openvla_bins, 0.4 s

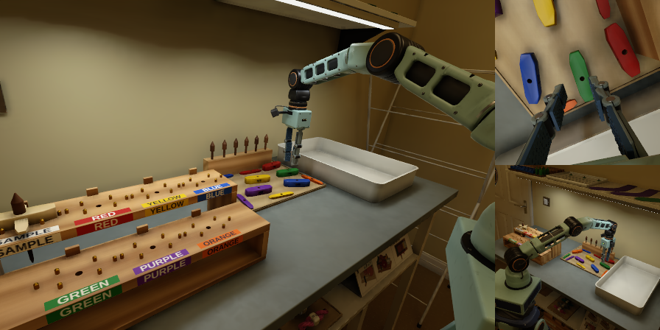R 163 -27 1020, -6 93 35, -42 -35 84, 38. Base. Camera 409, 7 -93 -36

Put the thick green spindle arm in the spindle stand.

125 133 134 129 123 126 69 128 128 128
